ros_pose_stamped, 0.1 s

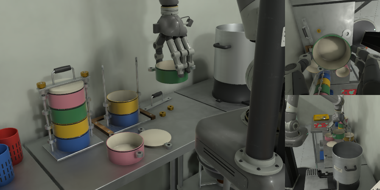R 500 44 236, 0 -1 -100, -99 -12 0, 113, tips 0 -71 176, 30 62 178, 0 65 178, -30 100 174. Camera -450 570 559, 85 -37 -38, -41 -91 -4
pose: {position: {x: 0.5001, y: 0.0436, z: 0.2363}, orientation: {x: 0.748, y: -0.664, z: 0.002, w: 0.002}}
gripper: {position: 0.1133}
thumb: {thumb_x: 0.0000, thumb_y: -0.0714, thumb_z: 0.1757}
index: {index_x: 0.0303, index_y: 0.0618, index_z: 0.1782}
middle: {middle_x: 0.0000, middle_y: 0.0651, middle_z: 0.1779}
ring: {ring_x: -0.0303, ring_y: 0.1005, ring_z: 0.1739}

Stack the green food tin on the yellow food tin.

pose: {position: {x: 0.5105, y: 0.0960, z: 0.2545}, orientation: {x: 0.813, y: -0.582, z: 0.001, w: 0.000}}
gripper: {position: 0.0981}
thumb: {thumb_x: 0.0000, thumb_y: -0.0648, thumb_z: 0.1766}
index: {index_x: 0.0303, index_y: 0.0580, index_z: 0.1784}
middle: {middle_x: 0.0000, middle_y: 0.0575, middle_z: 0.1782}
ring: {ring_x: -0.0303, ring_y: 0.0976, ring_z: 0.1751}
